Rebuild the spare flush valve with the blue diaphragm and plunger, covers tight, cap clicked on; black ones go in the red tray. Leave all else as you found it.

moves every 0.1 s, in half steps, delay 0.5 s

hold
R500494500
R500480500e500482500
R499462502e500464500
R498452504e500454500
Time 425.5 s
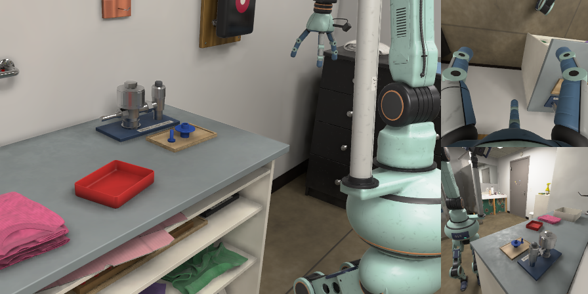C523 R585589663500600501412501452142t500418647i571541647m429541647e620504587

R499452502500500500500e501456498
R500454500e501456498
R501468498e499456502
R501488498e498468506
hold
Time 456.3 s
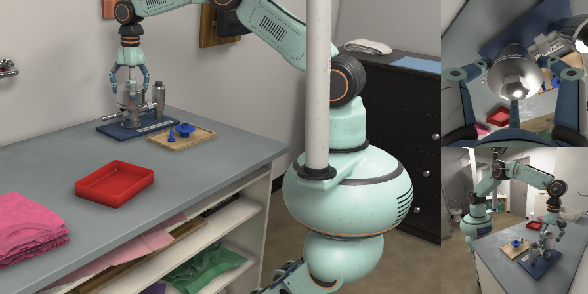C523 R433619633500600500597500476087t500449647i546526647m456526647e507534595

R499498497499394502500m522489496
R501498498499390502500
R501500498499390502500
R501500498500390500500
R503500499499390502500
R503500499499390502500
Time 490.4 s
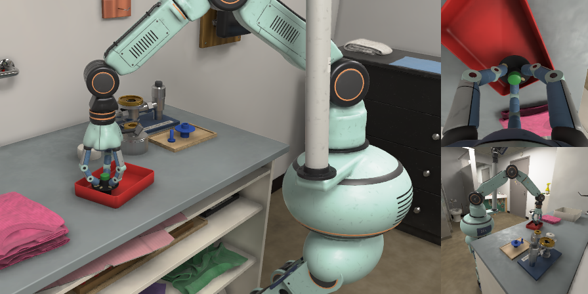C523 R437641521500600500504500400032t500476646i521512646m479512646e503527543

R502486501
R500488500
R500492500
hold
hold
Rt500505500i496498501m504498501
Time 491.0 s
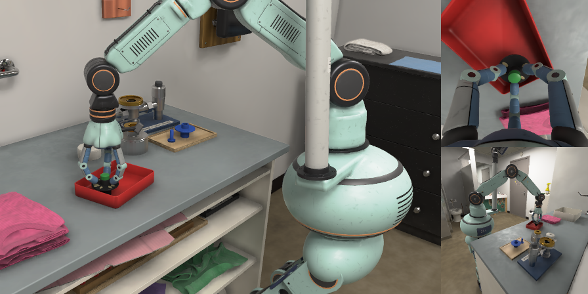C523 R437639521500600500504500400034t500475647i522512646m478512646e504526543

hold
Rt500506500i496498500m504498500
Rt500506500i494497500m505497500
Rt500505500m505497500
Rt500506500i495497500m505497500
Rt500502499i498499499m502499499
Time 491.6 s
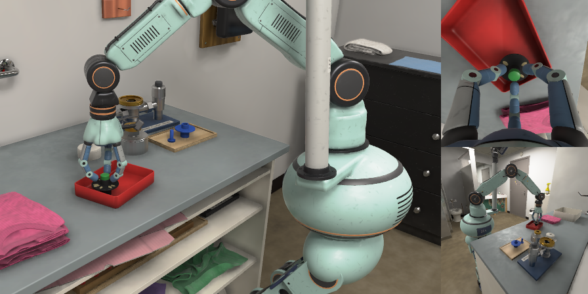C523 R437638521500600500504500400030t500478647i521511647m480512647e504526543

Rt500504497i494496496m506496496
Rt500507496i489494494m510494494
Rt500509495i488493493m512493493
Rt500509496i488494494
hold
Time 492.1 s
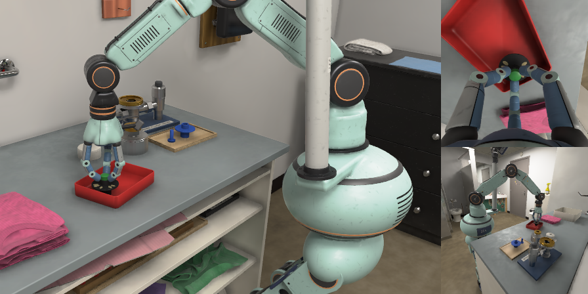C523 R437638521500600500504500400018t500484647i516509648m484509648e504526543

hold
R500484500
R500468500
R500456500
R499450502
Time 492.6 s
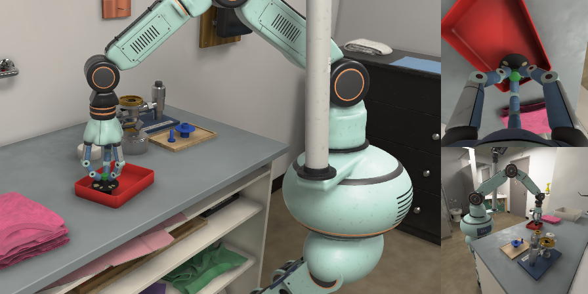C523 R437638521500600500504500400016t500485646i514508646m485508646e504526543

R500448504
R506452513
R515468536
R526484563
R533494583
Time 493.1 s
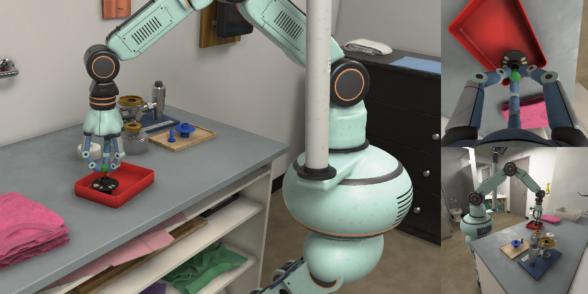C523 R437631521500600500504500400016t500485646i514508646m485508646e506523544

R538496593
R542496599
R541496596
R541496596
R541496596
